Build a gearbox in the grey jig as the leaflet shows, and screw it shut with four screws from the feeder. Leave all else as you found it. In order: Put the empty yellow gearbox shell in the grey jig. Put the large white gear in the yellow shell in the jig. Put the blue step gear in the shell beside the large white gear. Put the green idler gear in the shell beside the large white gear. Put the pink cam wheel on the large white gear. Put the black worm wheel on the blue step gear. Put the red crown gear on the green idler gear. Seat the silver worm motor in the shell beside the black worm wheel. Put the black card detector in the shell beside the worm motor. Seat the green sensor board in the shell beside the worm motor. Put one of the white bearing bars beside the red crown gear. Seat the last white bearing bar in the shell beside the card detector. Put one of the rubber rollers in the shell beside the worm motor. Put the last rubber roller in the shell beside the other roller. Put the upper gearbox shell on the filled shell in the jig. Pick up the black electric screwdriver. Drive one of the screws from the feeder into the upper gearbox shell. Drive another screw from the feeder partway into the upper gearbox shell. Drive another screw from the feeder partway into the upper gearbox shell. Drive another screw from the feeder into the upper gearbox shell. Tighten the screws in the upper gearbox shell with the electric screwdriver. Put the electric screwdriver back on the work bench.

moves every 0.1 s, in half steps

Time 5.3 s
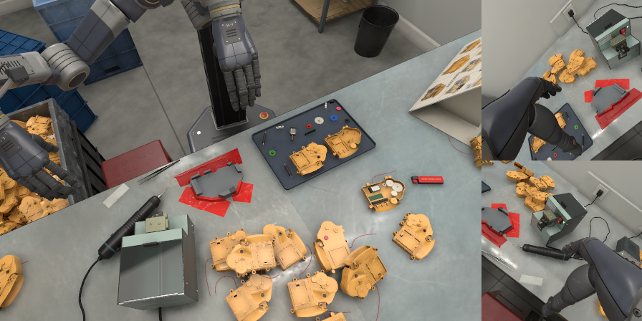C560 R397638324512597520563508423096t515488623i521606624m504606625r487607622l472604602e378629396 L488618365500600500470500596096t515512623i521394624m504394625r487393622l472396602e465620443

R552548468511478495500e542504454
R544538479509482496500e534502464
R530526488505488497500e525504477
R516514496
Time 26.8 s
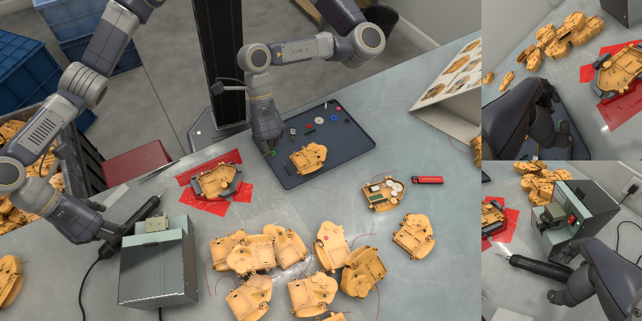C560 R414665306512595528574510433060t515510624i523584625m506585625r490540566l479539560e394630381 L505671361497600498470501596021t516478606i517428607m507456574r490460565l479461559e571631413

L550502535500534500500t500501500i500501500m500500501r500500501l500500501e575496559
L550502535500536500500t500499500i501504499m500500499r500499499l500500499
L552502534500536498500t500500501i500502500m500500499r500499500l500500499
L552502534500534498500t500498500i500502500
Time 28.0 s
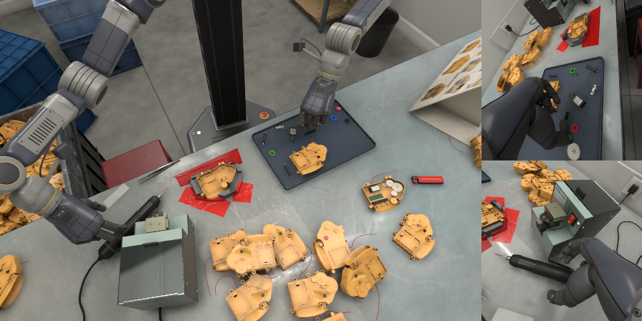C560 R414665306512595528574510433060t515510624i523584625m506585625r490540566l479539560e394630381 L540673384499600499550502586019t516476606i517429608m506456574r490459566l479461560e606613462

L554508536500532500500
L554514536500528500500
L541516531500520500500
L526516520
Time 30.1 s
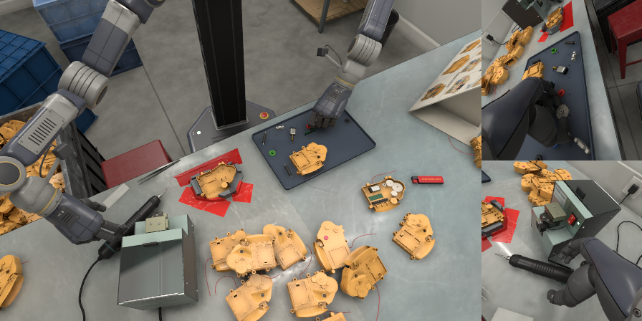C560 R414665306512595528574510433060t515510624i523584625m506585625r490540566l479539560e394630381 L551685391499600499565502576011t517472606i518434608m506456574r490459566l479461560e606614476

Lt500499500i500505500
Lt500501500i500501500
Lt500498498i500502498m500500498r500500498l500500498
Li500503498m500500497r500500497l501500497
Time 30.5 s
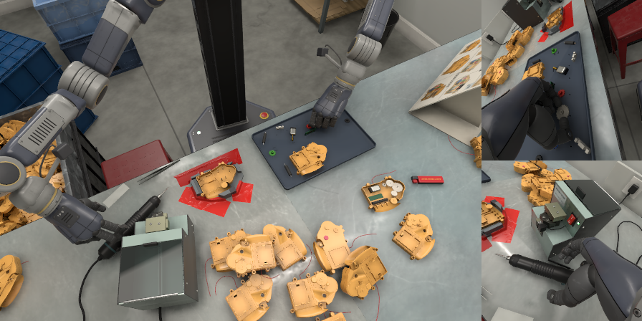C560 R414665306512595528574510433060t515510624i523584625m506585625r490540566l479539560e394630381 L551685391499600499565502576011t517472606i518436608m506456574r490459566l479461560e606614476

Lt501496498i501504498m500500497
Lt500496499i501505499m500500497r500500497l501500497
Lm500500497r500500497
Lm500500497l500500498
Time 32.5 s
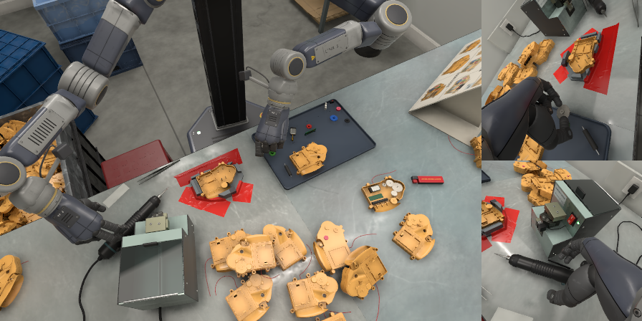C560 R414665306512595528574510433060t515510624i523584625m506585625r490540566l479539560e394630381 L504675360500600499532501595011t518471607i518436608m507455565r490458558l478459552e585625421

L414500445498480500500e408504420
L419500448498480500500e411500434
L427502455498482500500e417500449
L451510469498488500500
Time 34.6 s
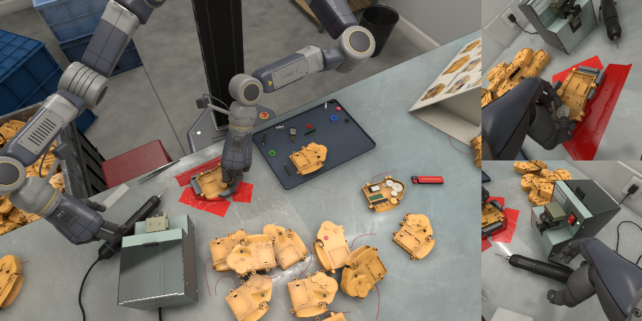C560 R414665306512595528574510433060t515510624i523584625m506585625r490540566l479539560e394630381 L482680346490600500514501599011t518471607i518436608m507455565r490458558l478459552e563630407

Lt500499499i500501499
Lt500501500i500499500
Lt499503500i500498500
Lt499504500i500496500
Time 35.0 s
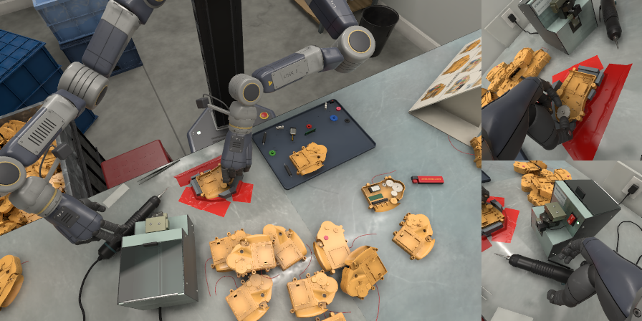C560 R414665306512595528574510433060t515510624i523584625m506585625r490540566l479539560e394630381 L482680346490600500514501599012t518472607i518435608m507455565r490458558l478459552e563630407

Li500496500m500501503r500500502l500500502
Lt500501500m500501505r500502503
Lm500501507r500501506l500502505
Lm500500506
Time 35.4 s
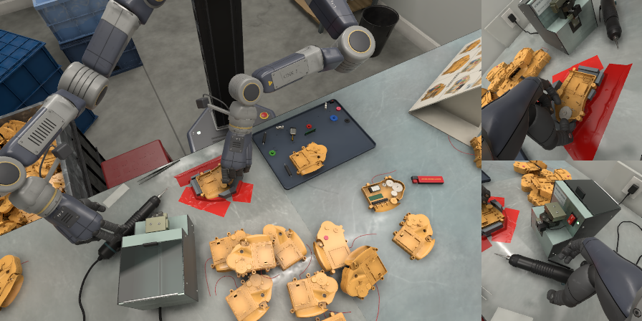C560 R414665306512595528574510433060t515510624i523584625m506585625r490540566l479539560e394630381 L482680346490600500514501599016t517475607i518432608m507457569r490460561l478460555e563630407

Lr500500504l500500503
Lm500500502l501500502
Lm500500501r500500502l501500502
hold
hold
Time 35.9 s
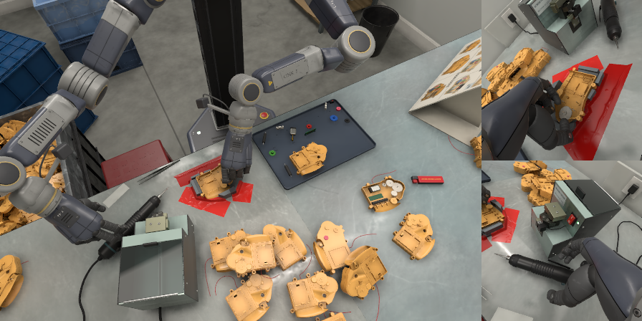C560 R414665306512595528574510433060t515510624i523584625m506585625r490540566l479539560e394630381 L482680346490600500514501599016t517475607i518431608m506456574r490460566l479461559e563630407

L503490503m500500501
L503482503
L510472508e512482497
L523466517
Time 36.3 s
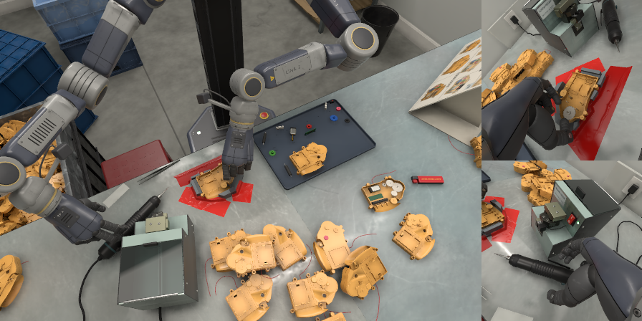C560 R414665306512595528574510433060t515510624i523584625m506585625r490540566l479539560e394630381 L484675347490600500514501599016t517475607i518431608m506456574r490459566l479461559e564628407

L549472531500498498500
L573484543
L583494549500498498500e569504553
L586500553499496496500e569500559
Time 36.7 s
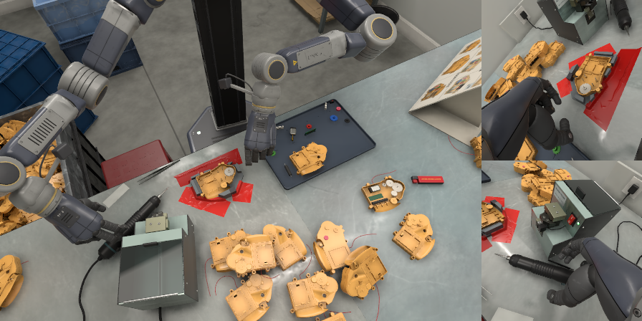C560 R414665306512595528574510433060t515510624i523584625m506585625r490540566l479539560e394630381 L500672356492600499512502599016t517475607i518431608m506456575r490459566l479461559e577628415

L587500552501496496500e566500566
L587500552501498496500e564500573
L587500552501498496500e559496578
L586500553e555492585
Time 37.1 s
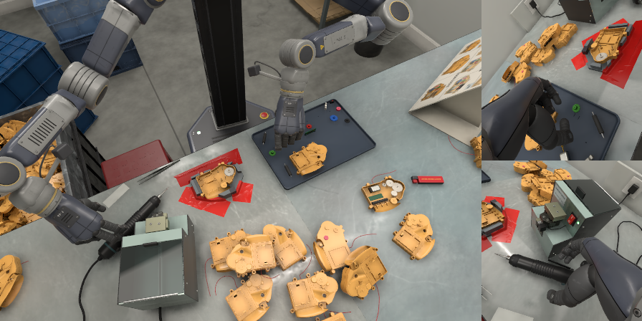C560 R414665306512595528574510433060t515510624i523584625m506585625r490540566l479539560e394630381 L519672367495600499510502600016t517475607i518431608m506456575r490459566l479461559e592628432

L586500553501498498500e550488592
L587500552499496496500e545482598
L587500550499496496500
L587502550501498496500
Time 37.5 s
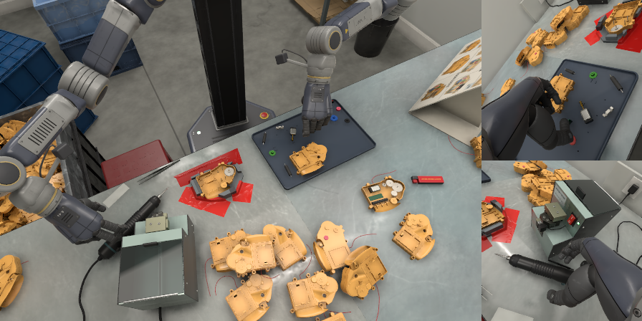C560 R414665306512595528574510433060t515510624i523584625m506585625r490540566l479539560e394630381 L539673379497600498508502600016t517475607i518431608m506456575r490459566l479461559e602624455

L587502552501498498500
L586502553501496498500e514460606
L578508548e505460594
L568514541500498498500e497468579
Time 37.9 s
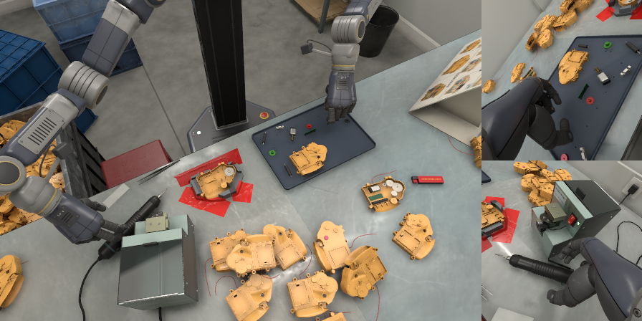C560 R414664306512595528574510433060t515510624i523584625m506585625r490540566l479539560e394630381 L557674389499600498506502600016t517475607i518431608m506456575r490459566l479461559e605617479

L551514528
L532512519
L513508509
hold
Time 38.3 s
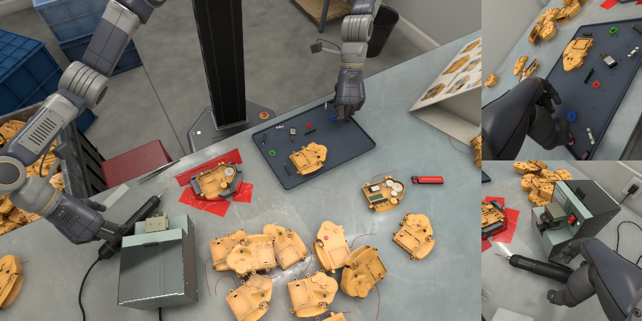C560 R414665306512595528574510433060t515510624i523584625m506585625r490540566l479539560e394630381 L563676393499600498505502600016t517475607i518431608m506456575r490459566l479461559e604614488

L500500502
hold
L500502502
L499512502
L499522502
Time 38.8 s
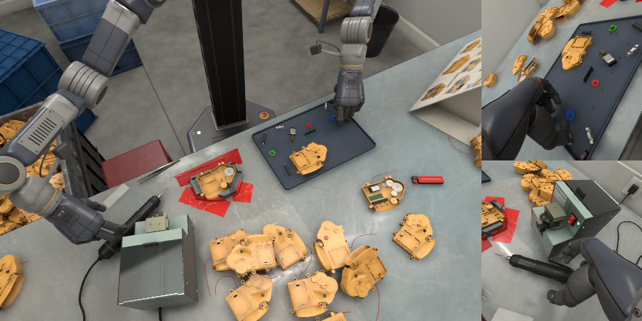C560 R414665306512595528574510433060t515510624i523584625m506585625r490540566l479539560e394630381 L563679393500600498505502600016t517475607i518431608m506456575r490459566l479461559e603615488

L499526502
L499526502
L499522502
L500516502
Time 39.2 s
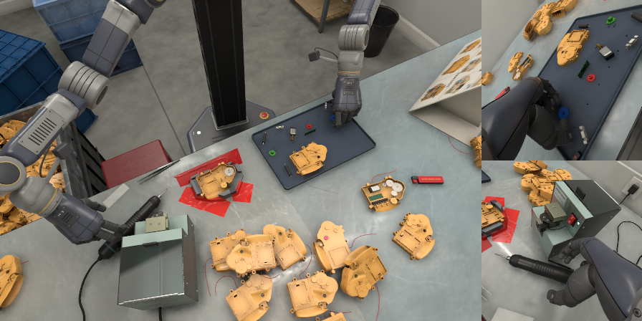C560 R414665306512595528574510433060t515510624i523584625m506585625r490540566l479539560e394630381 L562684393499600498505502600016t517475607i518431608m506456575r490459566l479461559e602619488

L500508502
hold
hold
Lt500495500i500506500
hold
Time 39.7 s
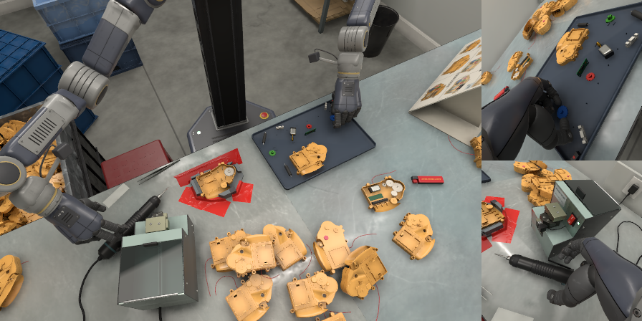C560 R414665306512595528574510433060t515510624i523584625m506585625r490540566l479539560e394630381 L563685393499600498505502600013t517473607i518434608m506456575r490459566l479461559e602620488

hold
Li501506500
Li501506500
Lt500502499i500502499
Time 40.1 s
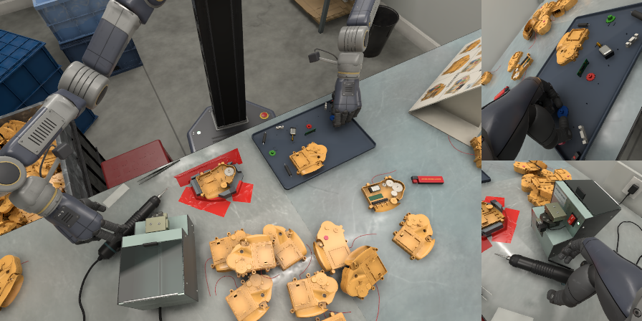C560 R414665306512595528574510433060t515510624i523584625m506585625r490540566l479539560e394630381 L563684393499600498505502600008t517471607i518439609m507456575r490459566l479461559e602620488

Lt500499498i500502497m500500498r500500499l500500499
Lt501497498m500500497r500500497l500500497
Lt501495499i501504499m500500497l501500497
Lm500500497r500500497
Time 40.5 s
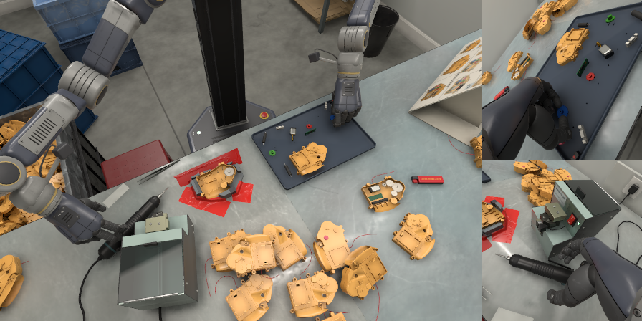C560 R414665306512595528574510433060t515510624i523584625m506585625r490540566l479539560e394630381 L563684393499600498505502600008t517470606i518439608m507456572r490460563l479461557e602620488

Lm500500497r500500497l501499498
Lm500500497l500500498
Lm500500497r500500497l500500498
L500498502i500505498m500500497r500499497l500500498
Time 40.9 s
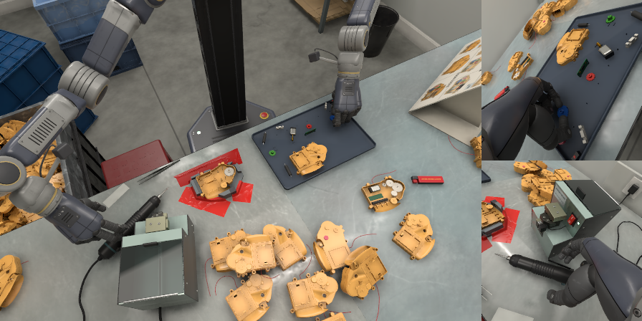C560 R414665306512595528574510433060t515510624i523584625m506585625r490540566l479539560e394630381 L563684393499600498505502600007t517470607i518439608m507456568r490460560l479460554e602620488

L500492502
L498480500t500498498m500500497l500499499
L494466500
L484460494m500499498r500499499l500499499
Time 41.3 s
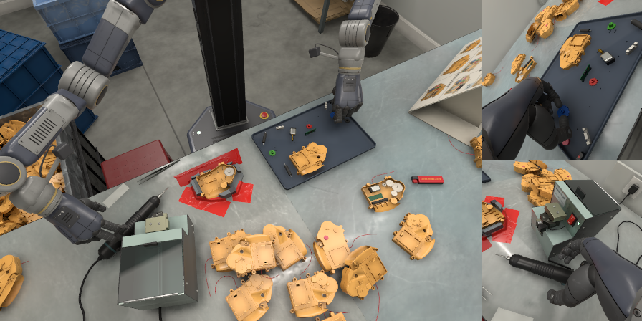C560 R414665306512595528574510433060t515510624i523584625m506585625r490540566l479539560e394630381 L562679392500600498505502600007t518470607i518439608m507456565r490459558l478460553e603617488

L465462482
L443472471500502500500e508514428
L424488461e505528404
L414496456500502498500
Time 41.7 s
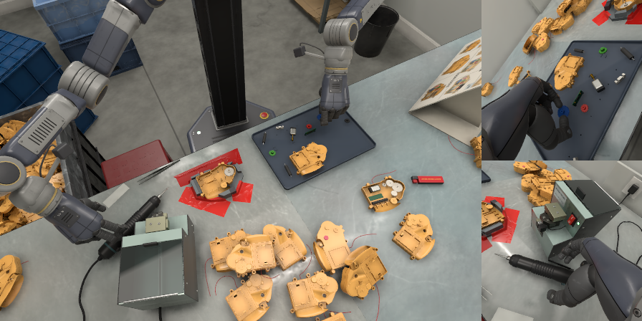C560 R414665306512595528574510433060t515510624i523584625m506585625r490540566l479539560e394630381 L548674385500600499506501600008t518470607i518439608m507455564r490458558l478459552e604620473

L412498454500504498500
L413498456
L413500456498502500500e464528390
L413500456e456518393
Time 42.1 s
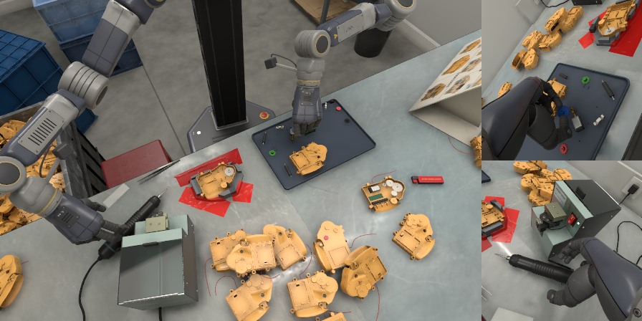C560 R414665306512595528574510433060t515510624i523584625m506585625r490540566l479539560e394630381 L528674375500600498509502600008t518470607i518439608m507455564r490458558l478459552e598628448

L414498456500504500500
L413498456
L413498456498502500500e436508411
L413498456498502500500e434500418
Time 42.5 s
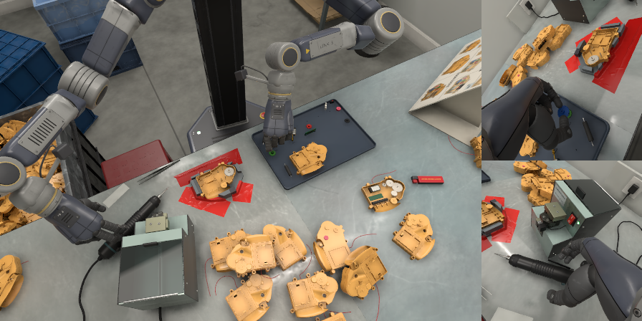C560 R414665306512595528574510433060t515510624i523584625m506585625r490540566l479539560e394630381 L509674364500600499510501599008t518470607i518439608m507455564r490458558l478459552e585631426

L413498456498504500500e429496425
L413498456e427494432
L414498456498502500500e425492439
L419500459e425492449
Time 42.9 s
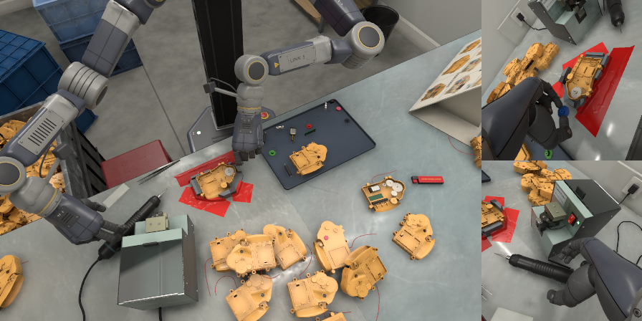C560 R414665306512595528574510433060t515510624i523584625m506585625r490540566l479539560e394630381 L489674354500600499512501599008t518470607i518439608m507455564r490458558l478459552e569629410

L425502463499502502500e430492460
L441506472499504502500
L467512484
L486512493
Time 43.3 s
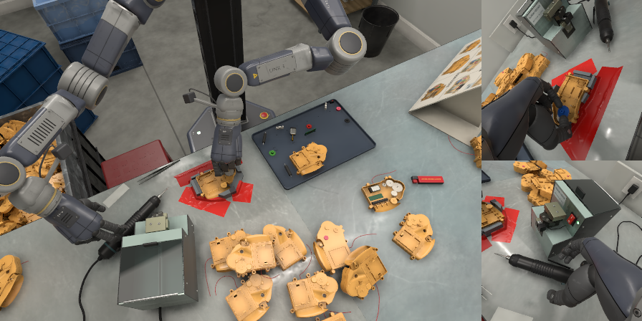C560 R414665306512595528574510433060t515510624i523584625m506585625r490540566l479539560e394630381 L478676348500600499514501599008t518470607i518439608m507455564r490458558l478459552e557628404

hold
hold
hold
hold
L502500501503500503500
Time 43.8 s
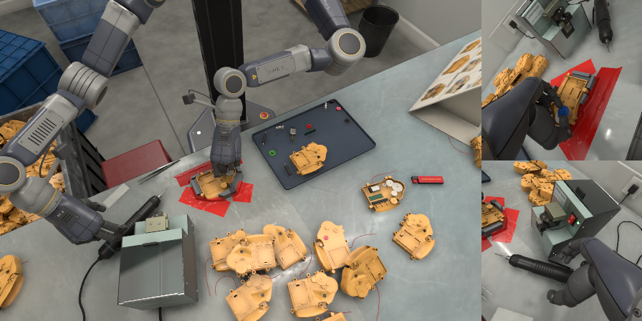C560 R414665306512595528574510433060t515510624i523584625m506585625r490540566l479539560e394630381 L477677348499600498514502599008t518470607i518439608m507455564r490458558l478459552e556629404

L502500501506500509500
L504500501509500512500
L504502501510500514500
L504502499508500515500
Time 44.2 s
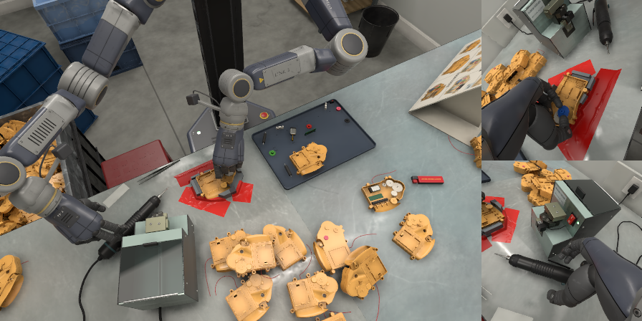C560 R414665306512595528574510433060t515510624i523584625m506585625r490540566l479539560e394630381 L478677348491599505514497599008t518470607i518439608m507455564r490458558l478459552e558630405

L502500501507502511500
hold
L500498502
L500502502
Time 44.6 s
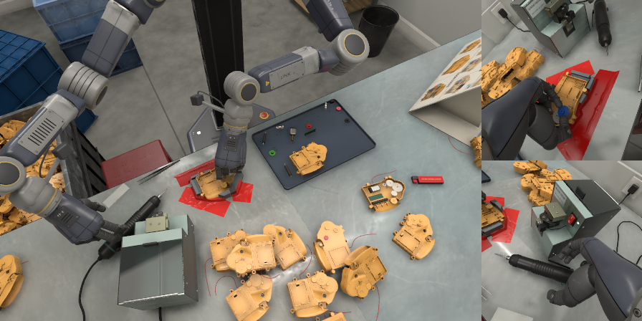C560 R414665306512595528574510433060t515510624i523584625m506585625r490540566l479539560e394630381 L478678348486599508515494599008t518470607i518439608m507455564r490458558l478459552e559631406

L500506502
L500508502
L500506502
hold
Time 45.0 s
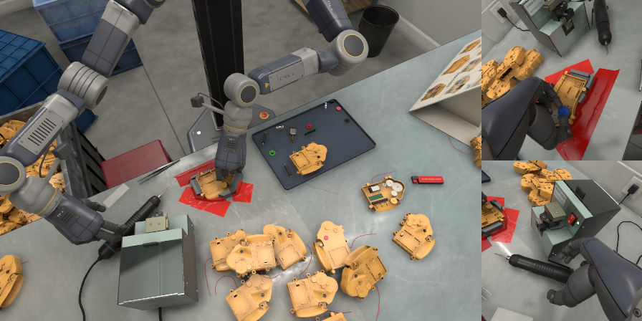C560 R414665306512595528574510433060t515510624i523584625m506585625r490540566l479539560e394630381 L478679348486599508515494599008t518470607i518439608m507455564r490458558l478459552e559632407

L501500504
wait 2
L502502501
L502504501i501503498
Lt500499499i500501499
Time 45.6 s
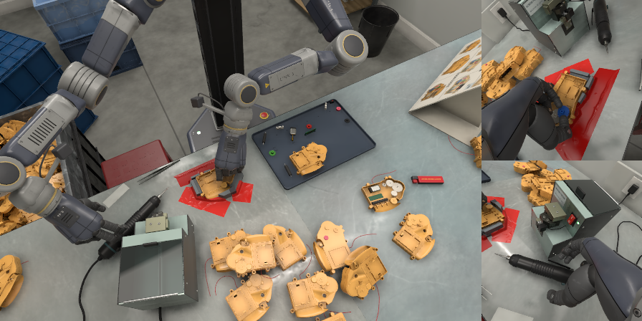C560 R414665306512595528574510433060t515510624i523584625m506585625r490540566l479539560e394630381 L478679348486599508515495599008t518470607i518439608m507455564r490458558l478459552e559632407

Lt500501500i500499500
Lt500503500i500498501
Lt500504501i500496501
Lt500503500i499495501
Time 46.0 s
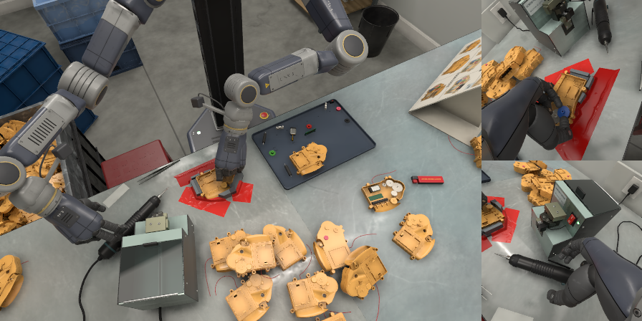C560 R414665306512595528574510433060t515510624i523584625m506585625r490540566l479539560e394630381 L478679348486599507515495599011t518472607i518438608m507455564r490458558l478459552e559633407

hold
Li499496500
Li499496500
hold
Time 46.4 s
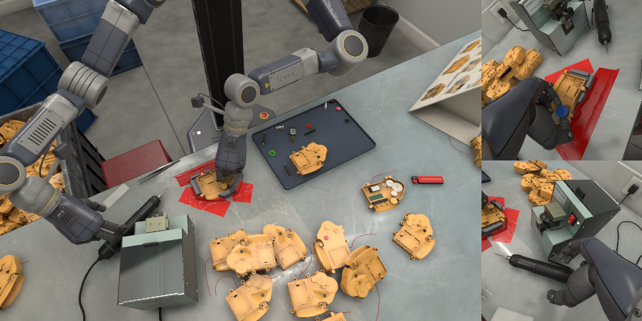C560 R414665306512595528574510433060t515510624i523584625m506585625r490540566l479539560e394630381 L478680348486599507515495599014t518474607i517435608m507455564r490458558l478459552e559633407

Li499497501
hold
hold
L500494502
L503484503500498500500e502486493
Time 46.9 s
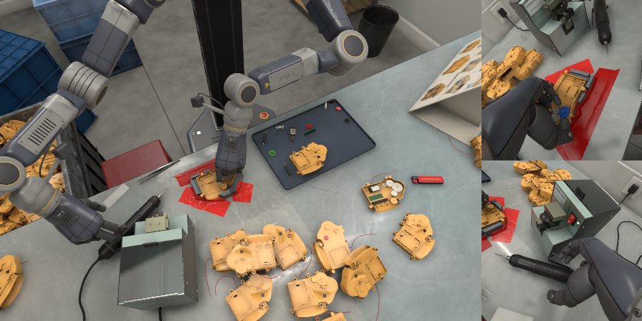C560 R414665306512595528574510433060t515510624i523584625m506585625r490540566l479539560e394630381 L478679348486599508515494599015t518474607i517432608m507455564r490458558l478459552e559632407

L512470507500496498500m500500502r500501502l500500501
L528464513499492496500t500495499i501505499m500501510r500502509l501502507
L554472526496482493500t500494499i501506499
L581486533493474489500
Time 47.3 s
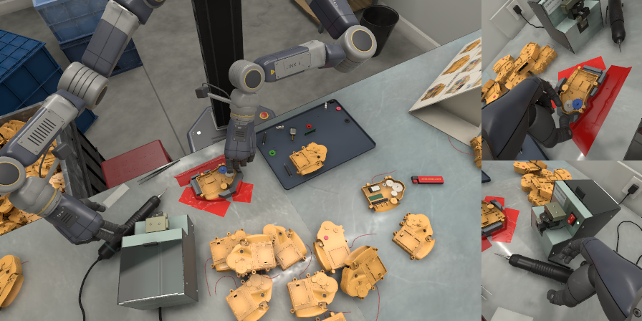C560 R414665306512595528574510433060t515510624i523584625m506585625r490540566l479539560e394630381 L487673351490599504504497600008t518469606i518437608m507457573r490460566l479461558e564630408

L592496539493470489500t500498500l500500502e550506533
L593502540495470487500i500501500e548504533
L588510538497474486500t500502500e542508535
L577516534498480490500t500501499i501503499m500500499r500500498l500500499e538510538
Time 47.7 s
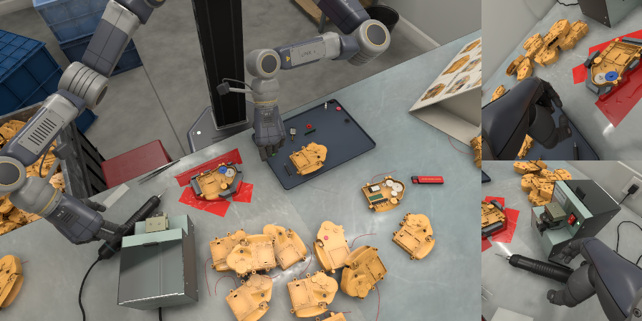C560 R414665306512595528574510433060t515510624i523584625m506585625r490540566l479539560e394630381 L507674359498600498483501599007t518469606i518438608m507456574r490460566l479461559e575632416

L556516525499488494500t500499500i500501500m500500501r500500499l501500500
L535514516501494496500t500498499i500502499m499500500
L518508508t500499501i500499501m500500501r500500501l500500501
L505502505500500500500
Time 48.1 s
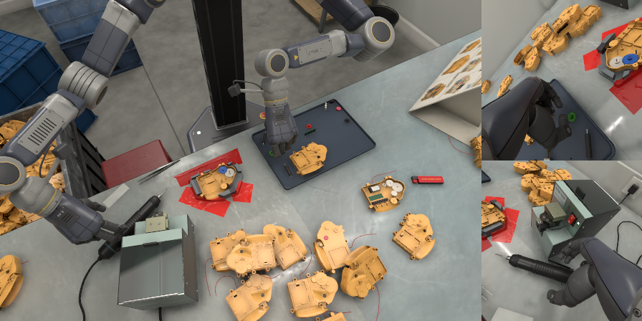C560 R414665306512595528574510433060t515510624i523584625m506585625r490540566l479539560e394630381 L513676362501600498479502598005t518468606i518439608m506457574r490460566l479461559e579634421

L500500502i500499501
hold
L500500502
L501510504
L500522506
